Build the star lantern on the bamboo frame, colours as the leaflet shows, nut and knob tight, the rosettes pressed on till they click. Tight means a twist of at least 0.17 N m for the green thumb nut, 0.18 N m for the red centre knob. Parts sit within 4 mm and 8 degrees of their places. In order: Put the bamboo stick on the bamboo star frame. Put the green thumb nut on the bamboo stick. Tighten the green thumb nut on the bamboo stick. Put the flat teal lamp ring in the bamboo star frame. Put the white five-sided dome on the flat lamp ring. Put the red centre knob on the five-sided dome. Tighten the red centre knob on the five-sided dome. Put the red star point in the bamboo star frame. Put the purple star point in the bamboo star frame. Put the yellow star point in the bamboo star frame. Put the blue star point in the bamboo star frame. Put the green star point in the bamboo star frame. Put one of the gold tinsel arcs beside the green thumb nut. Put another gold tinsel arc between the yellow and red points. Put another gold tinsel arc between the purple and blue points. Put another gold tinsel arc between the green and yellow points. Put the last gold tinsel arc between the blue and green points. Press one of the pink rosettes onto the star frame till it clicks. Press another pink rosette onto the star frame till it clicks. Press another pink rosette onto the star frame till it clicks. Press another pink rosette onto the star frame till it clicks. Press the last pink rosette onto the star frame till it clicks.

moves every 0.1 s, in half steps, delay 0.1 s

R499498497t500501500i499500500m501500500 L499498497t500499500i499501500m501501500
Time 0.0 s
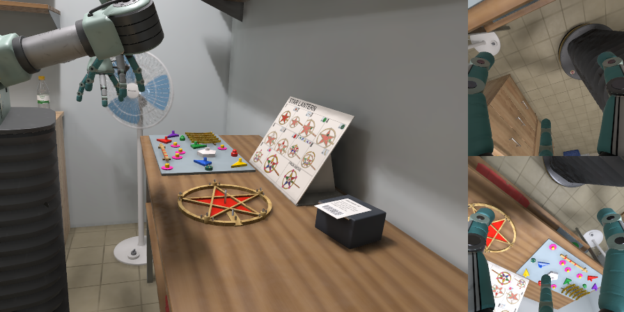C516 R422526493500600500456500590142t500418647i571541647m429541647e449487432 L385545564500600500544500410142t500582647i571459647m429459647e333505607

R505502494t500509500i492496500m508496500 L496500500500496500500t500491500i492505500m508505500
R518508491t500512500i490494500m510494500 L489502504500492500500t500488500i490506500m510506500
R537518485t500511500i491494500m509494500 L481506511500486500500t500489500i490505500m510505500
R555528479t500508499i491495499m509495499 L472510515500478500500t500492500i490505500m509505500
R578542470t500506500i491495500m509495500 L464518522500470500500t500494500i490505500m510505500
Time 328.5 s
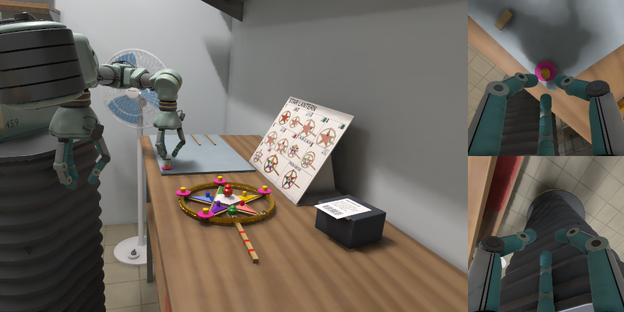C516 R423564421500600500404500471031t500476647i520512646m479512646e441504353 L447585545500600500599500510027t500521647i518489647m481489647e392525589

hold
hold
hold
hold
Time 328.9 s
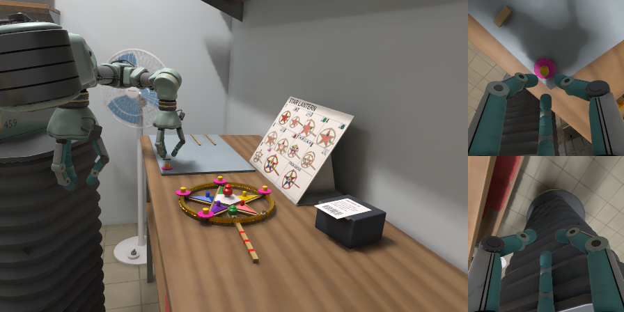C516 R423565420500600500404500471031t500476647i520512646m479512646e441504352 L446584544500600500599500510027t500521647i518489647m481489647e393525589

hold
hold
L496498498t500499500i499501500m501501500
L497506501t500497499i496502498m504502498
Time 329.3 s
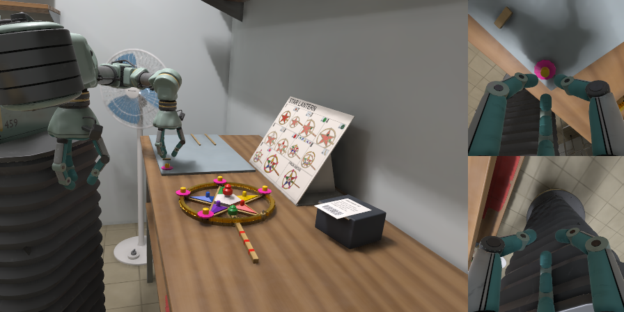C516 R423565420500600500404500471031t500476647i520512646m479512646e441504353 L446584544500600500599500510027t500521647i518489647m481489647e393525589

L498516504t500494498i492505497m508505497
L497530505t500499500i500500501m500501500
L496538503i502499501m498499501
L497540501
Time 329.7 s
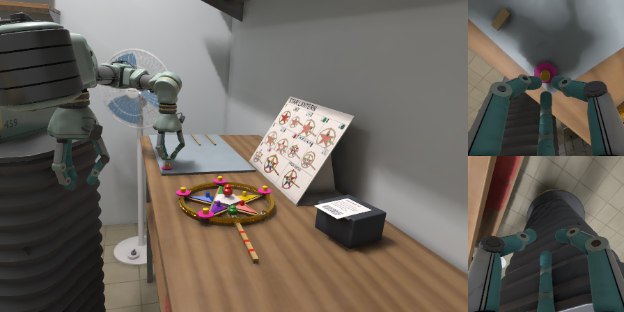C516 R423565420500600500404500471031t500476647i520512646m479512646e441504353 L446588545500600500599500510018t500518646i514492646m485492645e392525589

L498534499i502499500
L498520499
hold
L496500498
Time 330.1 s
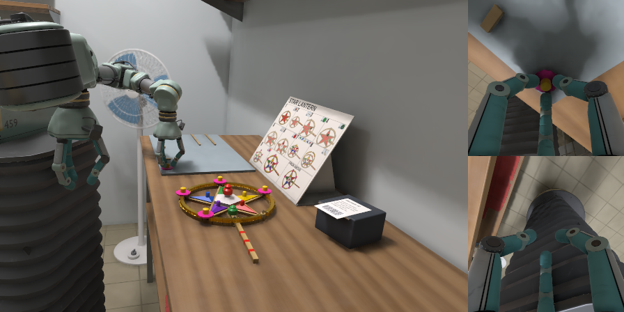C516 R423565420500600500404500471031t500476647i520512646m479512646e441504353 L446594545500600500599500510023t500519646i517490646m483490646e393525589

hold
hold
Lt500497500i497502500m503501500
Lt500496500i496502500m503502500
Lt500496500i496502500m503502500
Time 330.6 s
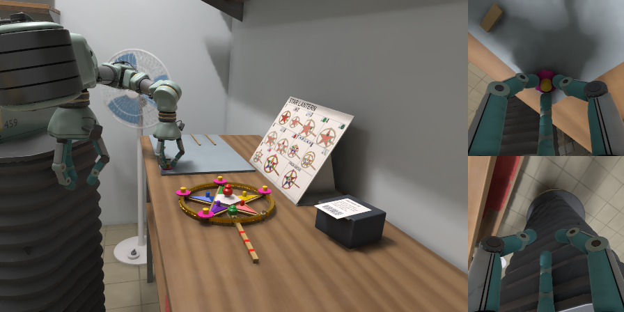C516 R423565420500600500404500471031t500476647i520512646m479512646e441504353 L446594545500600500599500510022t500519646i517490646m484490646e392525589

Lt500496500i496502500m503502500
Lt500501500i499500500m500500501
Lt500496498i494504497m506503497
Lt500493497i491506495m509505495
